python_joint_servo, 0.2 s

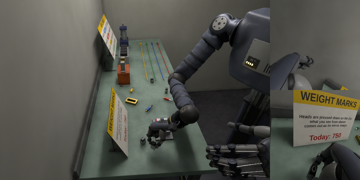R joints 34 15 -58 97 -5 -107 122, 544 -100 61, 32 13 -94, 40 -92 0, 8, tips 15 31 124, 15 63 125, 6 44 65, -10 41 57, -21 41 52. L joints 27 23 3 126 51 -76 62, 542 157 388, 28 -85 -44, -96 -26 -12, 96, tips 15 12 123, 21 -106 124, 4 -106 125, -13 -107 122, -28 -104 102. Torso joints 800. Base. Camera 823 274 714, -37 -71 -60, -87 50 -4
right.servo_j([0.601, 0.263, -1.013, 1.684, -0.094, -1.860, 2.127])
right.gripper.move(0.008)
right.move_thumb(0.015, 0.031, 0.124)
right.move_index(0.015, 0.063, 0.125)
right.move_middle(0.006, 0.044, 0.065)
right.move_ring(-0.010, 0.041, 0.057)
right.move_little(-0.021, 0.041, 0.052)
left.servo_j([0.464, 0.402, 0.055, 2.207, 0.888, -1.330, 1.086])
left.gripper.move(0.096)
left.move_thumb(0.015, 0.012, 0.123)
left.move_index(0.021, -0.106, 0.124)
left.move_middle(0.004, -0.106, 0.125)
left.move_ring(-0.013, -0.107, 0.122)
left.move_little(-0.028, -0.104, 0.102)
torso.move(0.800)
base.move(0.000, 0.000, 0.000)

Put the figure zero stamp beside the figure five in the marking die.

right.servo_j([0.563, 0.387, -1.023, 1.867, -0.053, -1.819, 2.030])
right.gripper.move(0.000)
right.move_thumb(0.016, 0.040, 0.122)
right.move_index(0.017, 0.053, 0.122)
right.move_middle(0.006, 0.044, 0.063)
right.move_ring(-0.010, 0.042, 0.057)
left.servo_j([0.463, 0.403, 0.057, 2.205, 0.889, -1.329, 1.084])
